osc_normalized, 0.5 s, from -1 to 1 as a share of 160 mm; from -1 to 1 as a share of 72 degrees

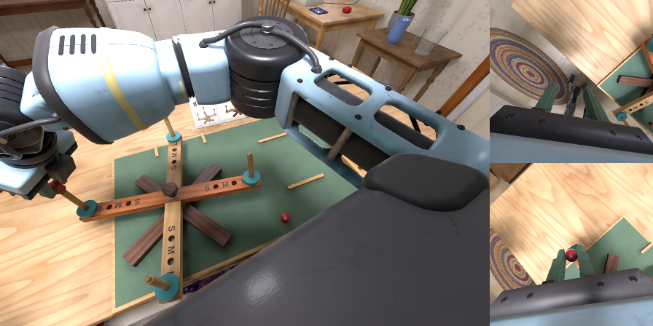R 540 174 985, 28 34 -90, 79 -62 1, 22. L 339 336 1023, 0 -1 -100, 34 -94 1, 49. Base. Head -30 51. Camera 176 -38 1312, 54 -32 -78, -51 -86 0

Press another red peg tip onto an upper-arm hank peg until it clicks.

[0.001, -0.001, -0.079, 0.000, 0.000, 0.000, 0.77, 0.000, 0.000, 0.000, 0.000, 0.000, 0.000, 0.11, 0.000, 0.000, 0.000, 0.000, 0.000]
